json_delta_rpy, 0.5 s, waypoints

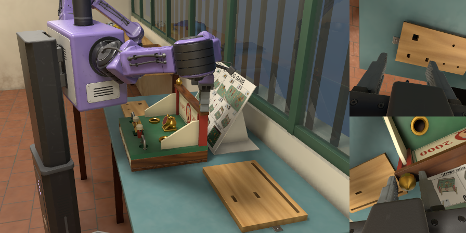R 369 -263 217, 0 0 -100, 48 88 0, 38. L 401 370 171, 0 0 -100, -20 -98 0, 69. Base. Camera -299 -1202 653, 47 80 -38, 86 -50 0

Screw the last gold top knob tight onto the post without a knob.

{"right": {"position": {"x": 0.4, "y": 2.4, "z": -0.1}, "rotation": {"roll": -0.1, "pitch": 0.2, "yaw": 51.7}}, "left": {"position": {"x": -0.1, "y": 0.1, "z": -0.1}}, "base": {"forward": -0.1, "left": 0.0, "turn_left": 0.0}}
